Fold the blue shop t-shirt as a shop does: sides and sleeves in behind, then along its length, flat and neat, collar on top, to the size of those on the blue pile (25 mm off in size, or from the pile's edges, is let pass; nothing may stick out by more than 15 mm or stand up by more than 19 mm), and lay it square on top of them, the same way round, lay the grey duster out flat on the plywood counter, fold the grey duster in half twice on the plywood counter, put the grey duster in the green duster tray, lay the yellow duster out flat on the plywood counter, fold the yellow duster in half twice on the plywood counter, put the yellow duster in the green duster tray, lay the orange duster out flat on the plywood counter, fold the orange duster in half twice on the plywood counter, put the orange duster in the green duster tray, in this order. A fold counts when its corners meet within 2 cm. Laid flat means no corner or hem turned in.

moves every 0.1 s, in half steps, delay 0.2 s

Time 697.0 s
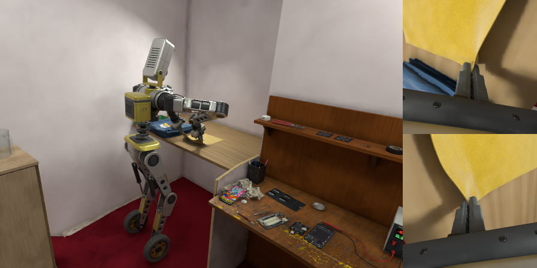C519 R508657666528586542560450562002e533578592 L469657703538587532440550438002e431580749

R484520484 L484520484
R488516487 L488516487
R493508491 L492508493
hold
R500500500
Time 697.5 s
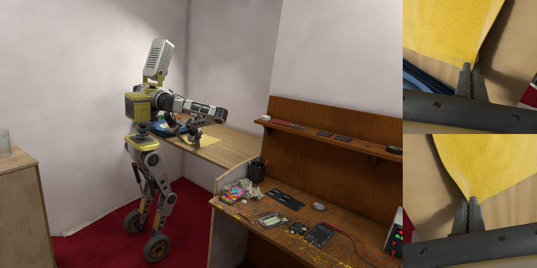C519 R503663661528586542560450562002e531586590 L465663698538587532440550438002e434587746

hold
hold
L497500501502498501500
L495502502
L493502502504498501500
L492500504503498503500
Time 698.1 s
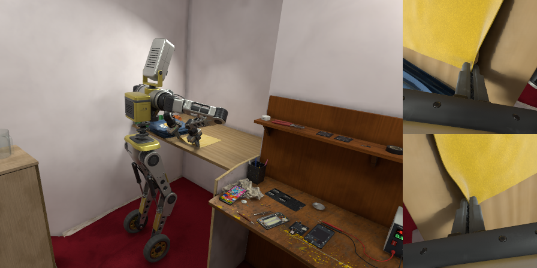C519 R503664661528586542560450562002e531586589 L464664698537587533440550438002e434588746

L492500504503498503500
L492500504503498503500
hold
hold
hold
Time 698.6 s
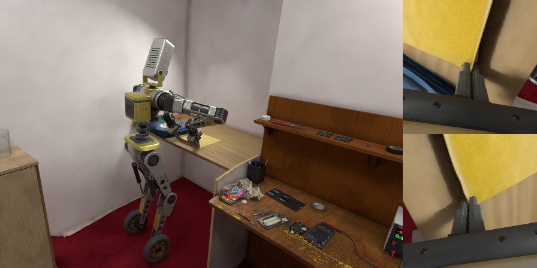C519 R503664661528586542560450562002e531586589 L462664699535587536440550438002e435588745

R497500497494500504508 L497500497494500504510
R494500492490500511518 L492500493488500511518
R493500491487500512500 L493500491487500512500
R493500491487500512510 L493500491487500512510
R493500491487500512500 L493498491487500512500
R492498493487500512510 L492498493487500512510
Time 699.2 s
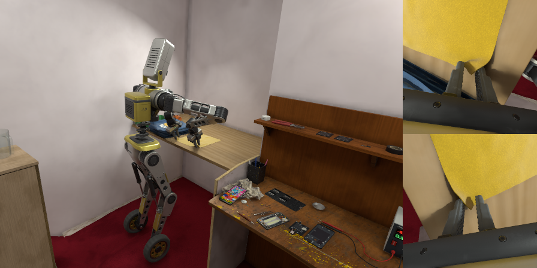C519 R501664659523590536563458565020e532584590 L460664698529591530437542435020e433587747

R490498492485500514500 L493500491487500512500
R493498491487500512500 L493500491487500512500e490488509
R496500494493500508500 L495498496491500507500
hold
hold
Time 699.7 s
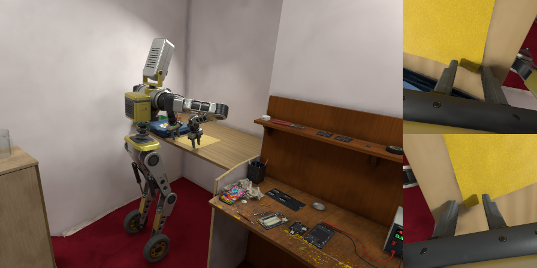C519 R499663657511596525567474569040e532580591 L458664695518597519433526431040e430585750

hold
R501484503497500501500 L502484501497500501500
R503468503495500502500 L504468501495500502500
R504464506496500505500e503468503 L507464505495500502500
R507468509496500505500 L508466507495500502500
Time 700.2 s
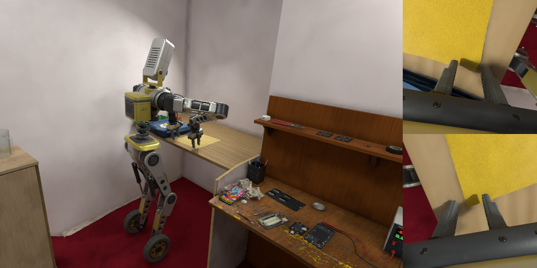C519 R499662657510597523568477570040e532579592 L458662695516597517432523430040e429583751

R510472514494500504500 L509472510494500504500
R511478517 L514478514494500504500
R517482525495498502500 L520482520494498504500
R524484534494496504500 L528484529495496502500
R536486549492496504500 L541486540493498502500
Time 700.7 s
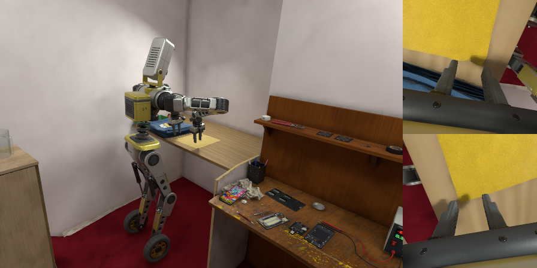C519 R501654660506598519568482571040e533572593 L461654697513598511431518429040e425577754

R544488562492496504500 L553488553492498504500
R552488574494498504500 L561490562492496504500
R557490580494498504500 L565490568494496504500
R558492582493496502500 L569492569494496504500
R558494582493496502500e488502574 L569494569493498502500e515496495
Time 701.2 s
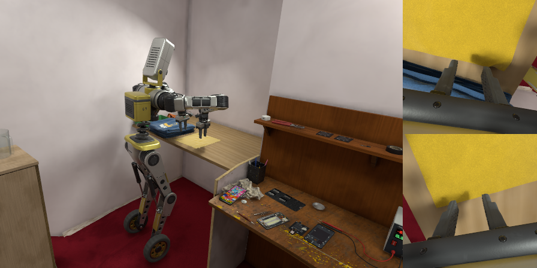C519 R512650674502599513567489574040e533569604 L473650709510599506433511426040e420574756

R555494579495498502500e485506571 L564496565493498502500e517500495
R551496571495498502500e483510566 L560496559495496502500
R546504563495498502500 L554504551495498502500
R541512557497500503500 L549512547495500502500
R540522555497500503500 L548522545497500503500
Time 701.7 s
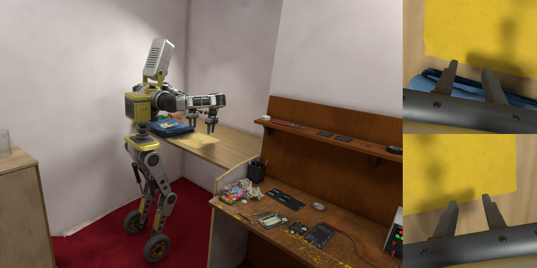C519 R527648695498600506565496576040e530570624 L491648727506600499435503424040e423575754

R539530552495500502500 L545532541497500503500
R534536548495500502500 L542536538497500503500
R531538543497500503500 L537536534497500503500
R522528527 L525526524
R509512510 L511512510
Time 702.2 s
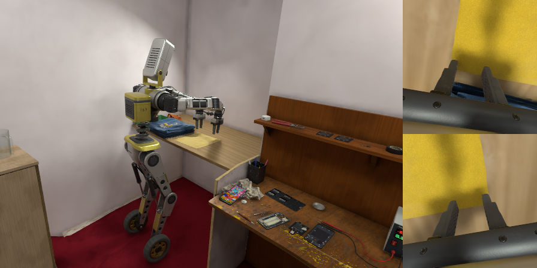C519 R537655710494600501564503577040e522580642 L504655739502600495435497424040e433582748

hold
hold
R502500501
hold
L491500490
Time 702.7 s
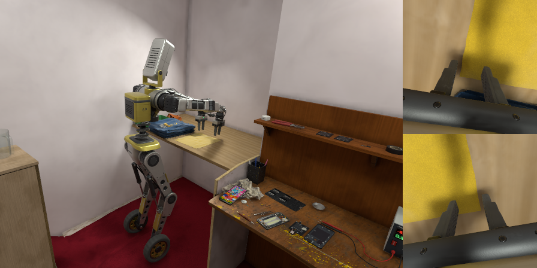C519 R540658714493600501564503577040e517585649 L507658742502600494435497424040e437585745

L462496463e472480526
L434494441502500501500
L426494433503500499500
L429496432503500499503
L434498436
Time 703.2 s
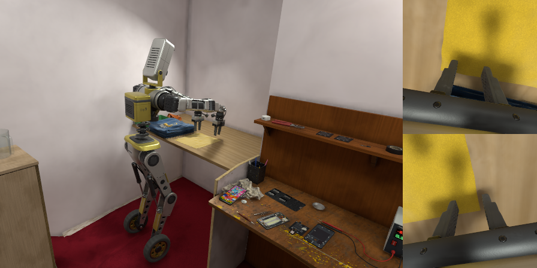C519 R540658714494600501564503577040e517585649 L497658733502600495435498424040e431582750

L435500439502502501500e476488513
L438498442e479486512
L441500445e487492506
L443504444
L443508444500500500503
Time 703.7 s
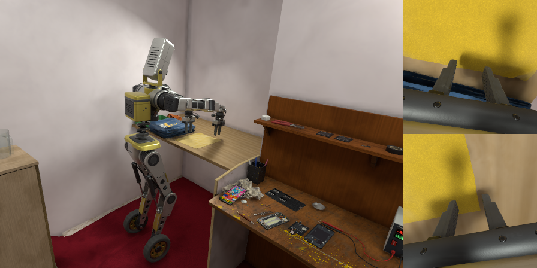C519 R540658714494600501564503577040e517585649 L480657716503600497434500424043e422578755

L443514446
L449516452
L462520463
L475522474
L488524487e511510493
